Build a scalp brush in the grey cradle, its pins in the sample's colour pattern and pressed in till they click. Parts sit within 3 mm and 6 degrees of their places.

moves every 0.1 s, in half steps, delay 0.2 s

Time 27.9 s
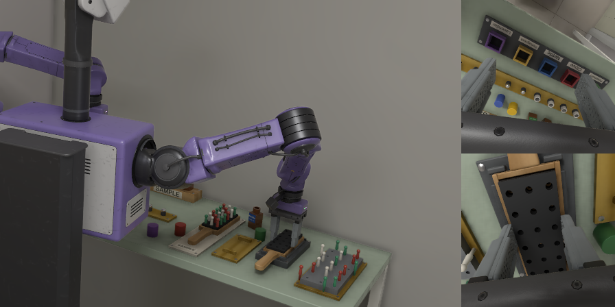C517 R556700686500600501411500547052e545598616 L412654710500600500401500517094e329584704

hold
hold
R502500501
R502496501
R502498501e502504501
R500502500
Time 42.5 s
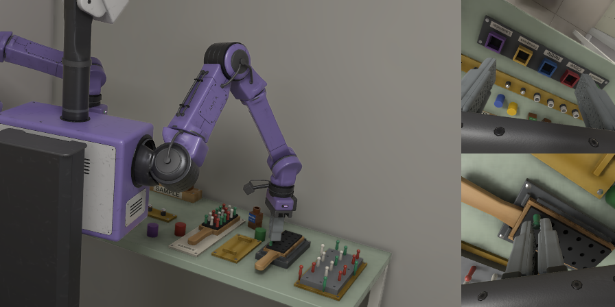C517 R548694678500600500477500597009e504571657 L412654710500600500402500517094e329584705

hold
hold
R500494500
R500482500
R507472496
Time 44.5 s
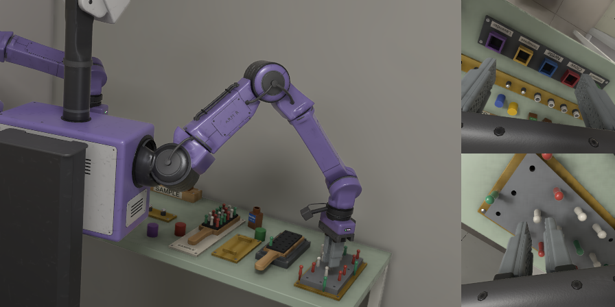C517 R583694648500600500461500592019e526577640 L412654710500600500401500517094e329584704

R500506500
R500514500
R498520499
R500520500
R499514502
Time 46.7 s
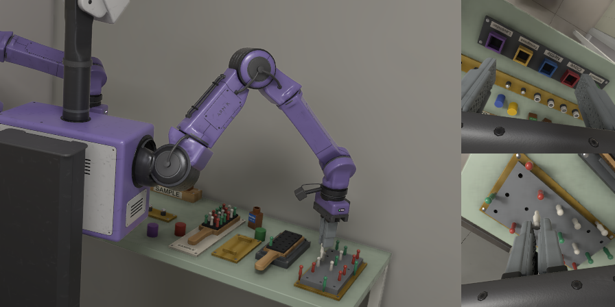C517 R577682653501600500464500593008e516570642 L412653710500600500401500517094e329584705

R410504581502514501500
R416508573502514501500
R435518557502512501500
R460530535
R483530516
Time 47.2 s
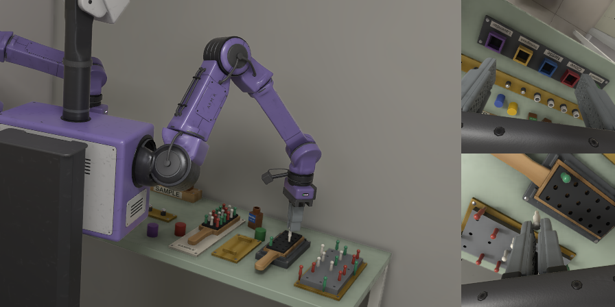C517 R557682671501600500474501597008e502567651 L412654710500600500401500517094e329584704

hold
hold
hold
hold
hold
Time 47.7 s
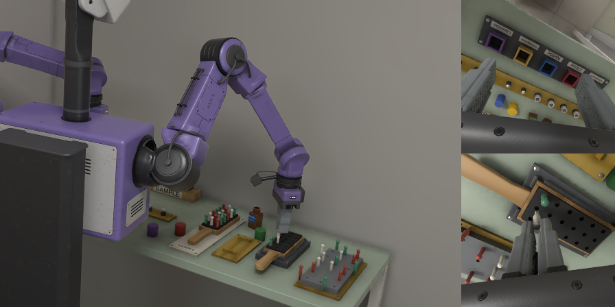C517 R552687676501600500477500597008e501568655 L412654710500600500402500517094e329584704

R500508500
R500516500
R500522500
R500524500
R500526500
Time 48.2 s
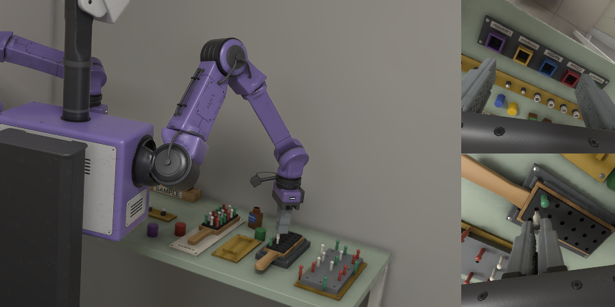C517 R552688676501600500477500597008e501569655 L412654710500600500402500517094e329584705

R502526501
R502526501
R502524501
hold
hold
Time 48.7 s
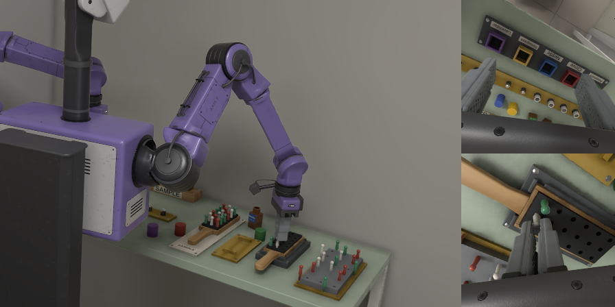C517 R552693676500600500477500597008e505571657 L412654710500600500401500517094e329584704

hold
R500506500
R500502500499500502510
R498502499499500502507
R500500500
hold
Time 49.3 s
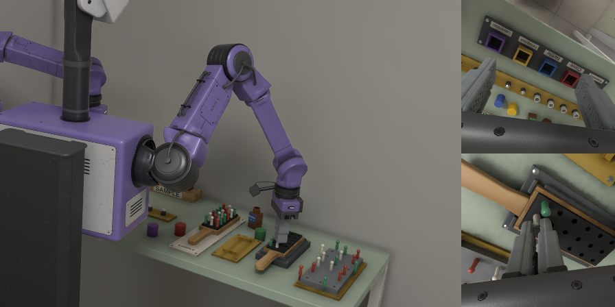C517 R552694676500600500477500597018e506572657 L412654710500600500402500517094e329584705

R498494499
R500484500
R504474493
R515472467
R530478435500500500503
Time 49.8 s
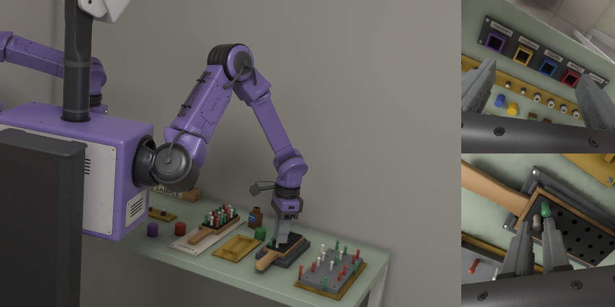C517 R552694676500600500477500597015e505572657 L412653710500600500401500517094e329584704

R541492409
R548504397
R549514395
R545522400
R535522422e540512473
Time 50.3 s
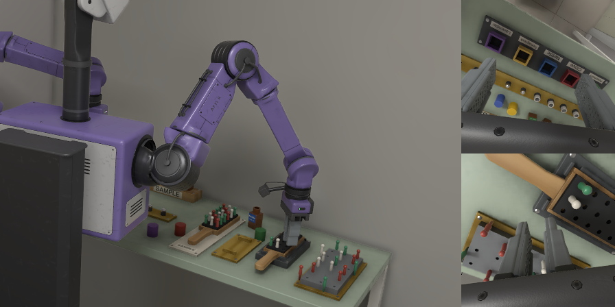C517 R558690662500600500477500597018e509568648 L412654710500600500402500517094e329584704

R525518447
R514510471
hold
hold
hold
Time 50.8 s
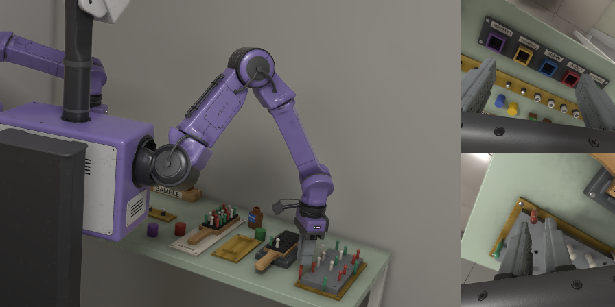C517 R565694647500600500477500597018e517570642 L412653710500600500401500517094e329584704

R500508500
R500514500
R500520500
R500520500
R500514500
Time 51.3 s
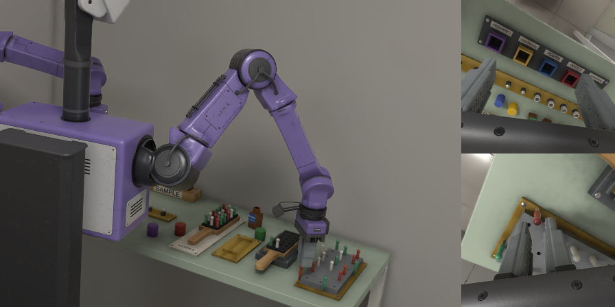C517 R566696646500600500477500597018e518571642 L412654710500600500401500517094e329584704

hold
hold
hold
R500500500500500500481
hold
hold
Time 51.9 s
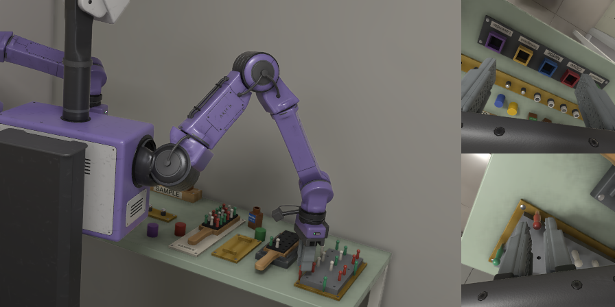C517 R566698646500600500477500597018e520572642 L412654710500600500401500517094e329584704

hold
R500492500
R500478500
R500454500
R498426501
R492418521
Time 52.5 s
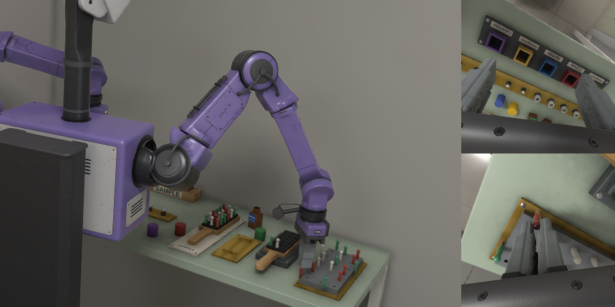C517 R566696646500600500477500597009e519572642 L412654710500600500401500517094e329584705

R480432551
R470458583
R464482604
R462498610500500500500
R464510602
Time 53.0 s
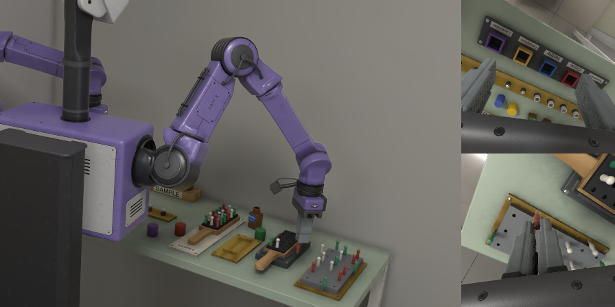C517 R562682655500600500477500597009e507566644 L412653710500600500401500517094e329584705

R471518577
R484528545
R492528521
hold
hold
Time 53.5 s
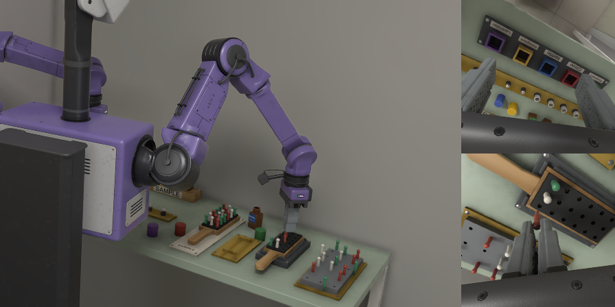C517 R556685673500600499477501597009e502568653 L412654710500600500401500517094e329584704

hold
hold
hold
R502508501
R502516501
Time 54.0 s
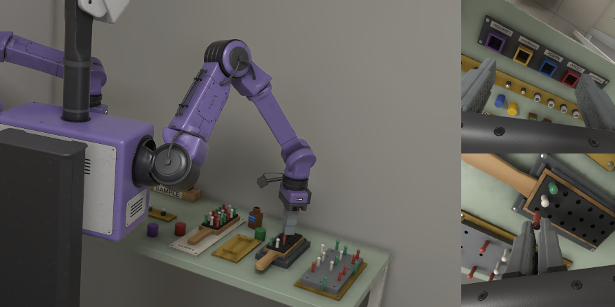C517 R556687673500600500477500597009e503569654 L412654710500600500402500517094e329584705

R500522500
R500522500
R500524500
R500526500
R502528501
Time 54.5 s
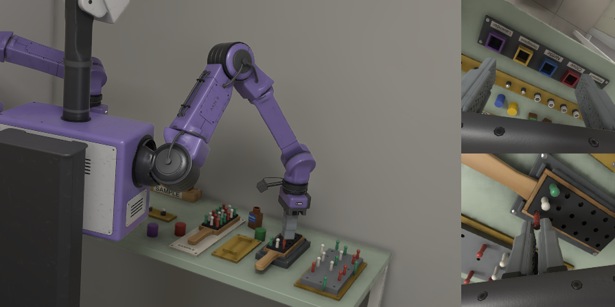C517 R556690673500600500477500597009e505571655 L412654710500600500402500517094e329584704

R502524501
R502518501
hold
hold
R500506500
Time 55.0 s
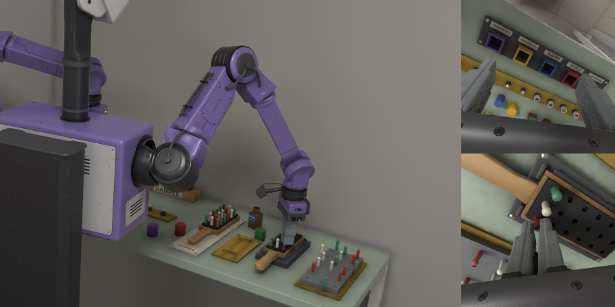C517 R556694673500600500477500597009e508573656 L412654710500600500402500517094e329584705

R500502500500500500510
R500502500500500500507
hold
hold
R498494499
R501482498
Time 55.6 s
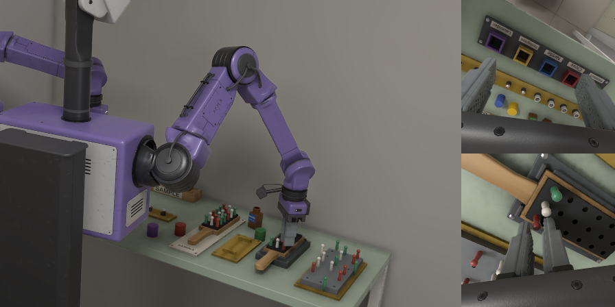C517 R556695674500600500477500597016e508573656 L412654710500600500401500517094e329584704

R510470494500498500500
R539472477500488500500
R573482459500478500503
R597502445500472500500
R604518443500476500500
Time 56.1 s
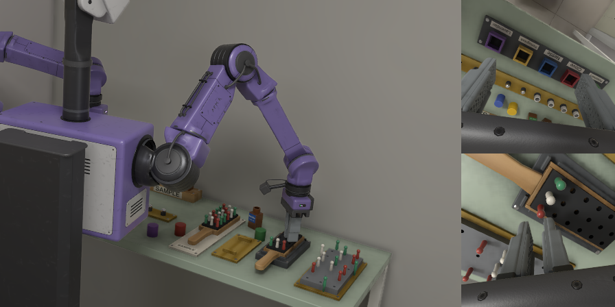C517 R560690672500600500473500596016e507571654 L412654711500600500401500517094e329584704

R585526452498484499500
R561524467
R532514482
hold
hold
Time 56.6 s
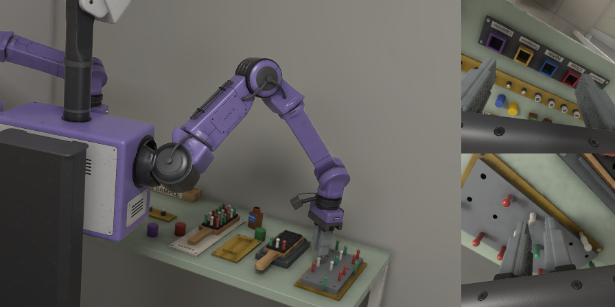C517 R578694661500600499460500592019e522577648 L412653710500600500402500517094e329584704

hold
hold
R500508500
R500514500
R500518500
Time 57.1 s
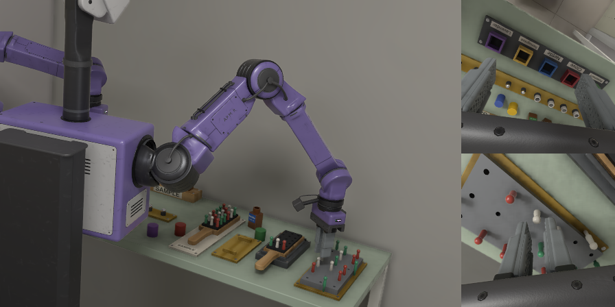C517 R579694661500600499460501592019e523578648 L412654710500600500401500517094e329584704

R500518500
R501514498
hold
hold
hold
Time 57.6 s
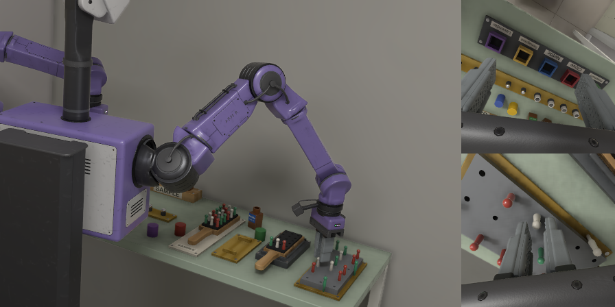C517 R579698661500600499460501592019e525579648 L412654710500600500402500517094e329584704

R500500500500500500481
hold
R500500500
hold
R500490500e493496504
R500474500e485486500
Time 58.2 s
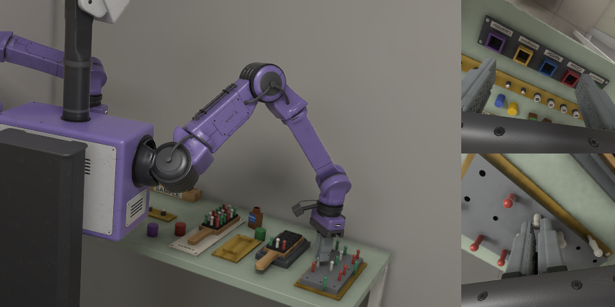C517 R579698661500600499460501592008e525580648 L412654710500600500402500517094e329584704

R498446501e470472496
R492416506e455458490
R472412521500504500500e438454498
R438436546500510500500e428460514
R410468567499516502500e423470531
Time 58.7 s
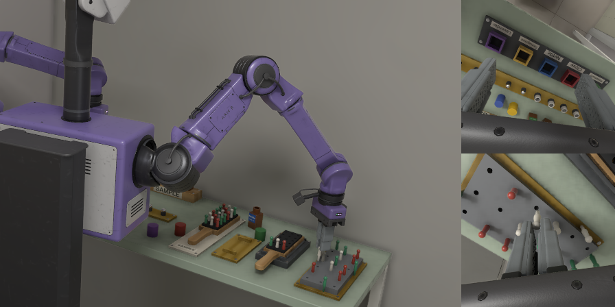C517 R578688661501600500461501592008e520576648 L412654710500600500401500517094e329584705

R396490580499518502500e421480541
R393502581501518502500
R399508576501518502500
R418516561502514501500
R448528538500510500500
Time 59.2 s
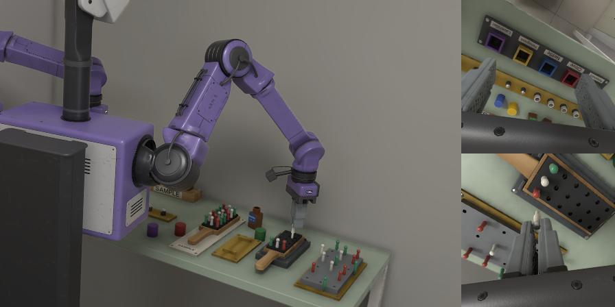C517 R559682676501600499472501596009e504569654 L412654711500600500401500517094e329584705

R476532519
hold
R499510502
hold
hold
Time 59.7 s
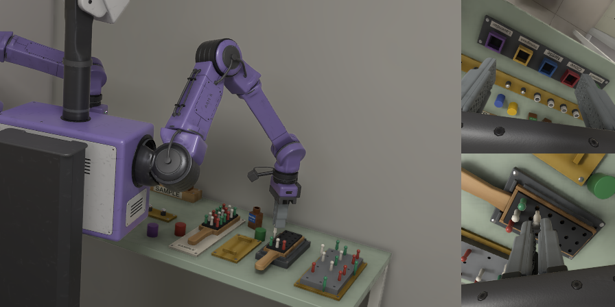C517 R550687683500600499477501597009e498570659 L412654710500600500402500517094e329584704

hold
R500508500
R500516500
R500522500
R500522500
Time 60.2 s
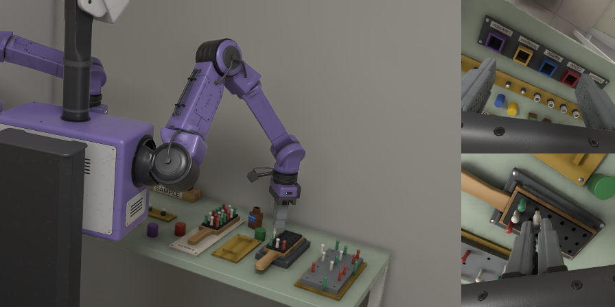C517 R550687683500600500477501597009e498570659 L412654710500600500402500517094e329584705

R500524500
R500526500
R502526501
R502524501
R500518500
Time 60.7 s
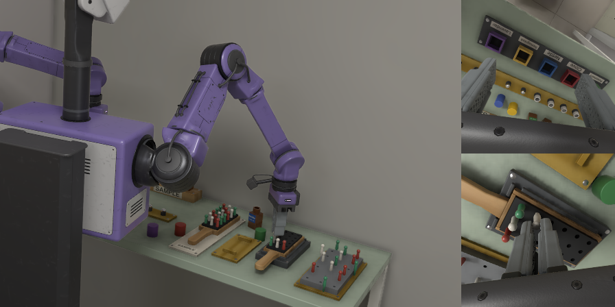C517 R550693683500600499477501597009e501573661 L412654710500600500402500517094e329584705

hold
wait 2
R500506500
R500502500499500502510
R500502500499500502507
R500500500
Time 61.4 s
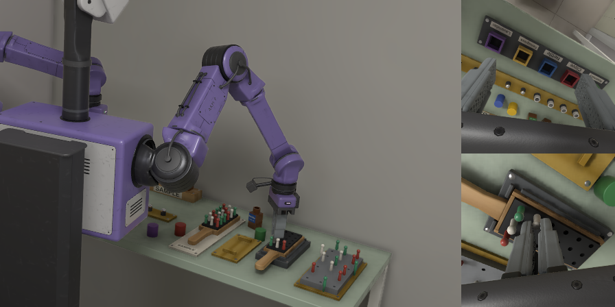C517 R550694683501600500477501597009e502574662 L412654710500600500402500517094e329584705

hold
R498494499
R501482498
R506470491
R531470463
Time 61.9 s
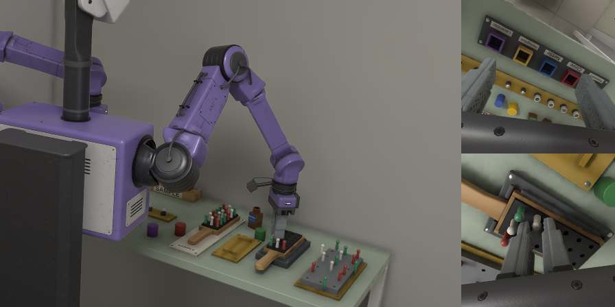C517 R550694683500600499477501597016e503574661 L412653710500600500401500517094e329584705

R554480430500500500503
R575494404
R582506394
R584516394
R579522399e567518460
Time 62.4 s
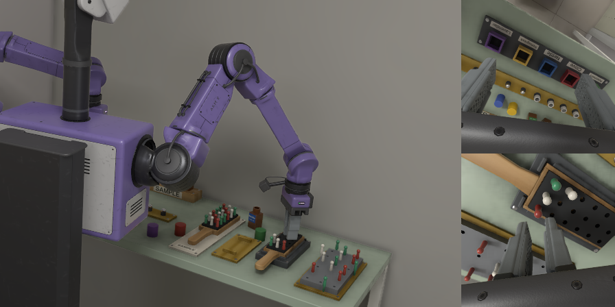C517 R560689671500600500477500597019e506571655 L412654710500600500401500517094e329584705

R563522420e554520469
R545518442e539516477
R525512467e522510487
Re509504496
hold
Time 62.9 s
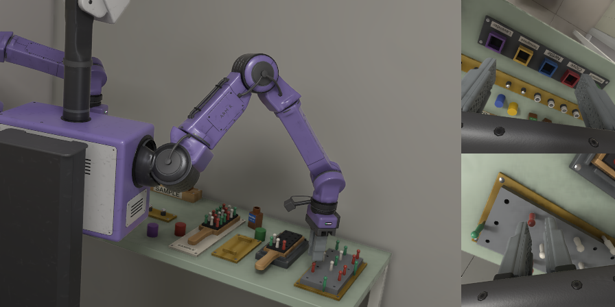C517 R574694653499600500477500597019e520574646 L412653710500600500402500517094e329584705

hold
R498506501
R500514500
R500520500
R500520500
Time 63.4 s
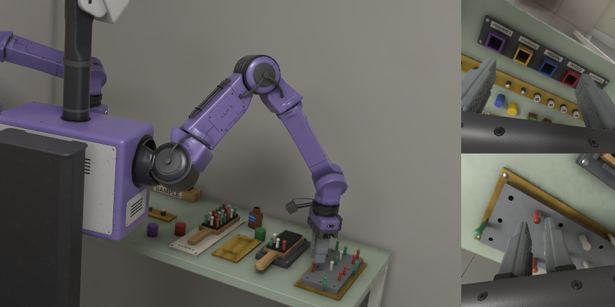C517 R574695652500600500477500597019e521575646 L412654710500600500401500517094e329584705

R500514500
hold
hold
hold
R500500500502500501481
hold
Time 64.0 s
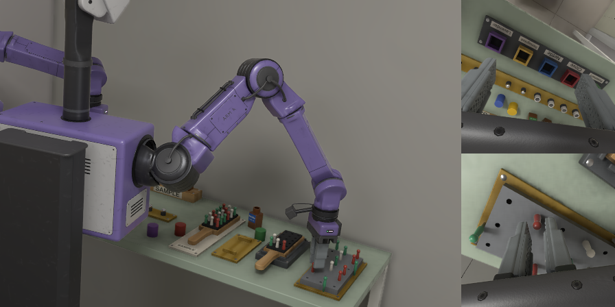C517 R575698652500600499477501597019e523577646 L412654710500600500402500517094e329584705

hold
hold
R500490500
R500474500
R498446501
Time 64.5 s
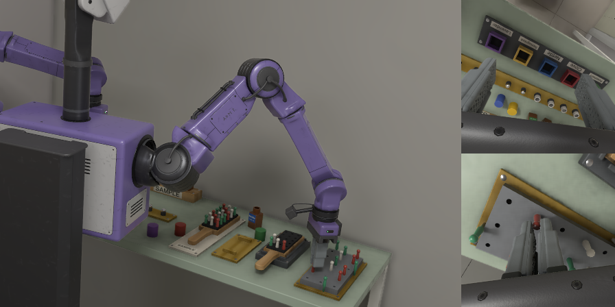C517 R575698652500600500477500597009e523577646 L412654710500600500402500517094e329584705

R495416505
R481414526
R457436559
R437468589
R426490606
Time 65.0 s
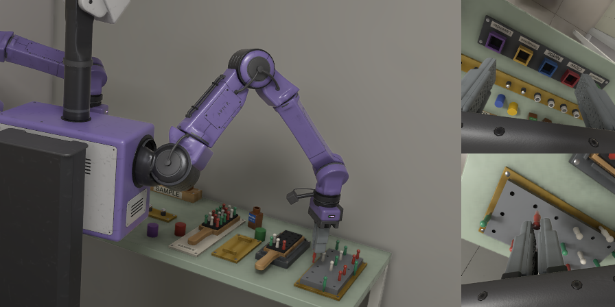C517 R574686653500600501477499597009e516570645 L412653710500600500402500517094e329584705

R425500608
R427508603500498500500e445506550
R441516580
R464528548
R484530523
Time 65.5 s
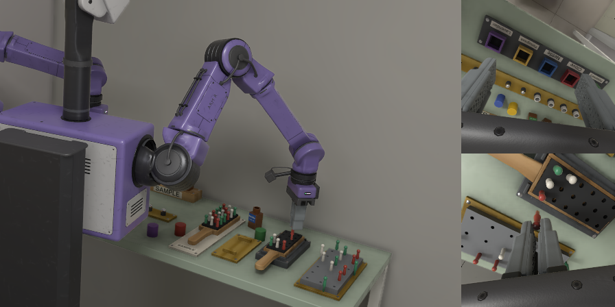C517 R559682674500600500477500597009e502568654 L412654711500600500401500517094e329584705

R496522507
hold
hold
hold
hold
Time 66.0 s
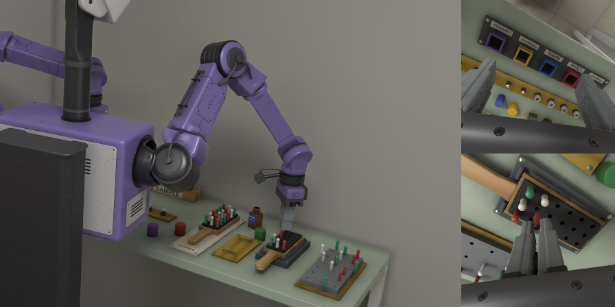C517 R555687681500600500476500597009e501571658 L412654710500600500402500517094e329584704

hold
R502508501
R502516501
R500520500
R500522500
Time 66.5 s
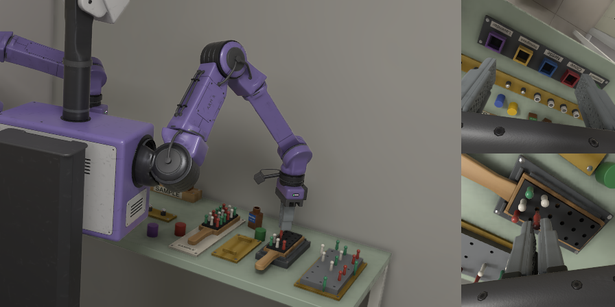C517 R555687681500600500476500597009e501571658 L412654710500600500402500517094e329584705

R500526500
R502528501
R502526501
R502524501
hold
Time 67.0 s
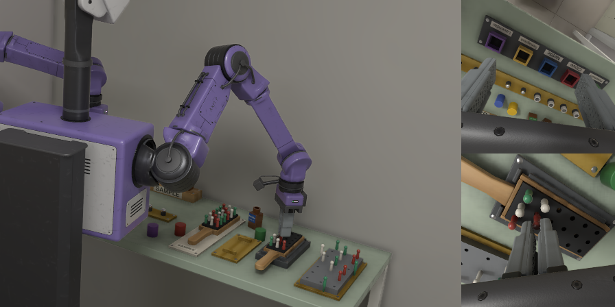C517 R555692681500600500476500597009e504573660 L412654710500600500401500517094e329584705

R500516500
hold
hold
R500506500
R498502499500500500510
R498502499500500500507
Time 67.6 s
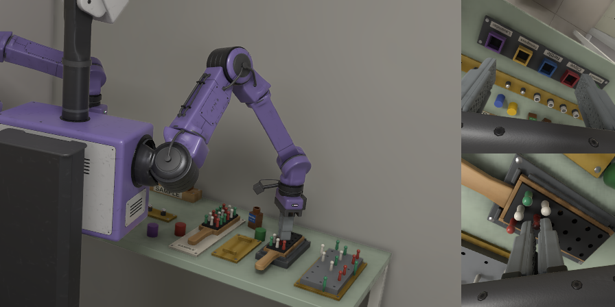C517 R555694681500600500476500597008e505575661 L412654710500600500402500517094e329584705

hold
hold
R500494500
R501480496
R507468489
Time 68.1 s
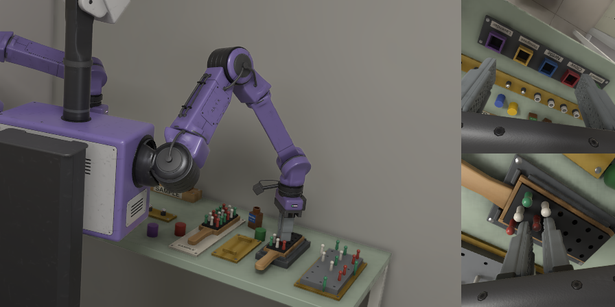C517 R555695681500600500476500597015e505574661 L412654710500600500401500517094e329584704

R525470455
R543480418499502502503
R559492389
R566500379
R567506375
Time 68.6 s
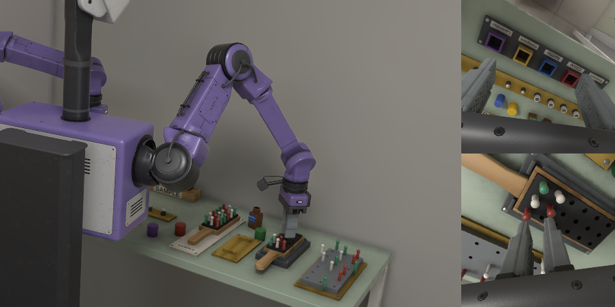C517 R558690674500600500477500597019e506571656 L412654711500600500401500517094e329584705

R567510375
R564516376
R563520382e557520451
R551522404
R537518431
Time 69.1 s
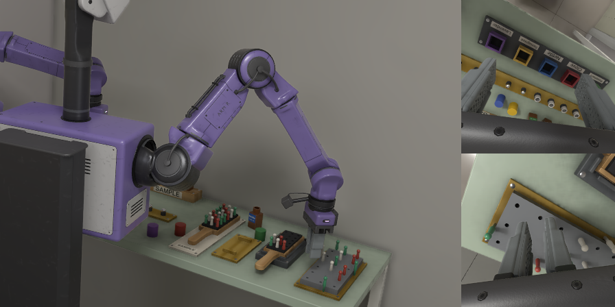C517 R572691648499600501477499597018e519571642 L412654710500600500402500517094e329584705

R520510464
hold
R503500497
hold
hold
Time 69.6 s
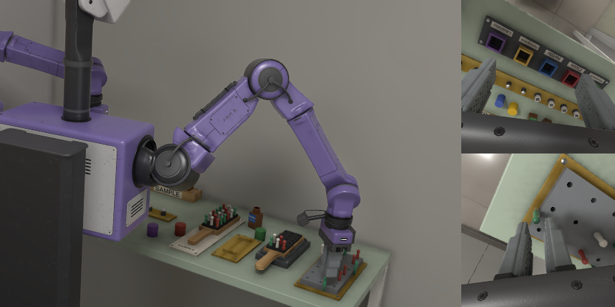C517 R580694634499600500477500597018e526575636 L412653710500600500402500517094e329584705

R500508500
R500514500
R498518499
R500518500
R500514500
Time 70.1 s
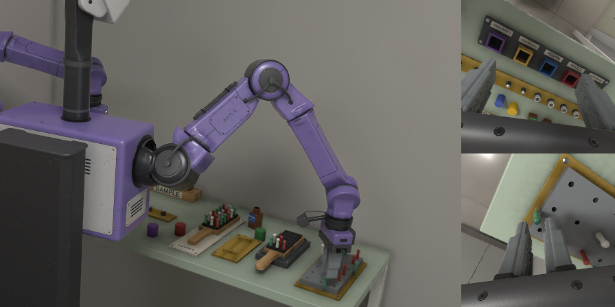C517 R580695633500600500477500597018e526575636 L412654710500600500401500517094e329584705

hold
hold
hold
R500500500500500500481
hold
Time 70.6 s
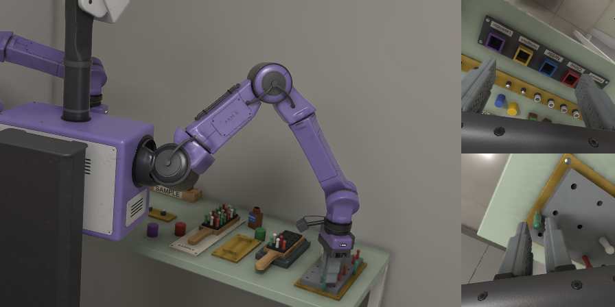C517 R580698633500600500477500597018e528577636 L412654710500600500402500517094e329584705

R500500500
hold
R500490500
R500472500
R499444504
R495414509
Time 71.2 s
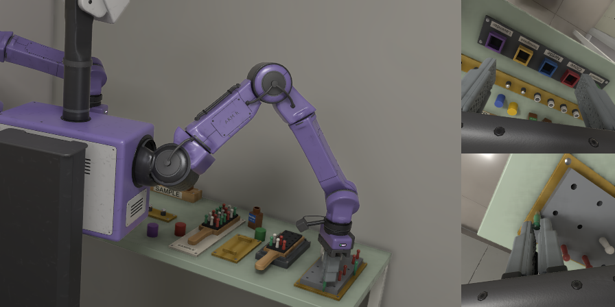C517 R580698633500600500477500597008e528577636 L412654710500600500402500517094e329584705

R483412533
R464436571500500500500
R449470604
R443492621
R441500627
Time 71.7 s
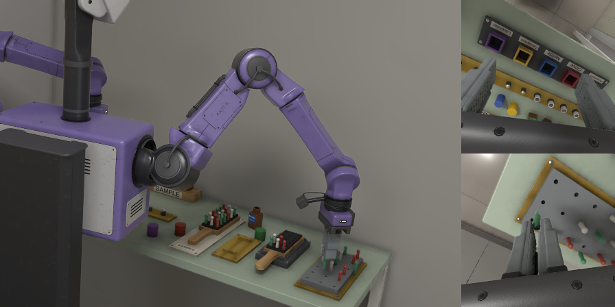C517 R577683639500600500477500597008e517569638 L412653710500600500401500517094e329584705

R441502627
R440504623
R444506617
R454516595
R471528561
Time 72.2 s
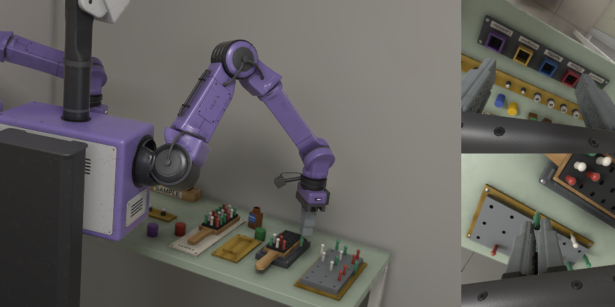C517 R565682666500600499477501597008e506569651 L412654710500600500401500517094e329584705

R488530528
R496522507
hold
R498502499
hold
